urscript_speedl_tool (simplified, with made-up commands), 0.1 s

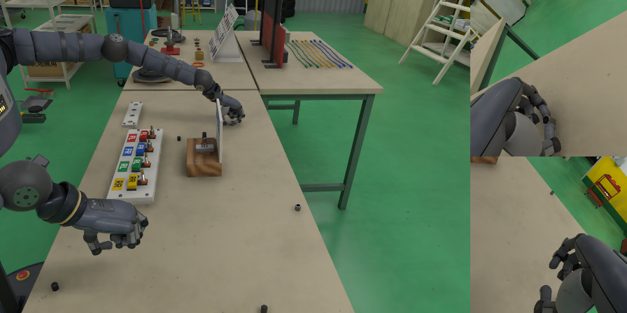R -196 497 473, 6 100 2, 87 -6 48, 15, tips 17 26 106, 17 68 108, 7 44 74, -10 40 66, -21 39 59. L 11 620 1239, 5 100 3, -91 6 -41, 3, tips 18 -33 106, 18 -58 108, 6 -44 71, -10 -40 63, -21 -40 56. Base. Camera 621, 2 52 85, 100 -3 0

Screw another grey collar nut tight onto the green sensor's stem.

right: speedl(in_tool([0.000, 0.000, 0.000, 0.00, 0.00, 0.00]), a=5)
right: rq_move(217)
right: set_thumb([0.000, 0.000, 0.000])
right: set_index([0.000, 0.000, 0.000])
right: set_middle([0.000, 0.000, 0.000])
right: set_ring([0.000, 0.000, 0.000])
right: set_little([0.000, 0.000, 0.000])
left: speedl(in_tool([0.004, 0.006, -0.082, 0.00, 0.00, 0.00]), a=5)
left: rq_move(255)
left: set_thumb([0.000, 0.000, 0.000])
left: set_index([0.000, 0.000, 0.000])
left: set_middle([0.000, 0.000, 0.000])
left: set_ring([0.000, 0.000, 0.000])
left: set_little([0.000, 0.000, 0.000])
set_base([0.000, 0.000, 0.00])
